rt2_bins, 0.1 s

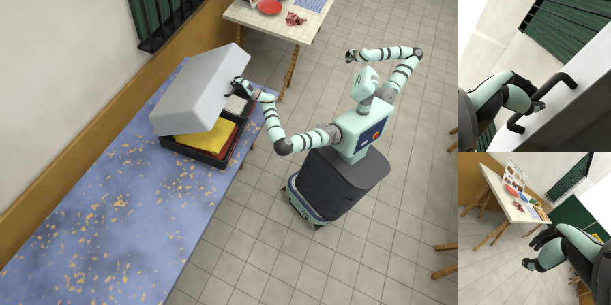R 453 -323 269, 21 -15 -97, 79 -55 26, 26, tips 13 20 104, 18 58 105, 4 59 105. L 569 507 409, 78 51 -37, -30 -20 -93, 7, tips 13 -29 104, 18 -48 105, 4 -49 105. Base. Camera -292 1177 1536, 40 -31 -86, -57 -82 4

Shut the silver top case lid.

0 128 128 128 128 128 128 172 128 128 128 128 128 128 128 128 128 123 125 121 129 127 128 255 128 128 128 128 128 128 128 128 128 128 128 128
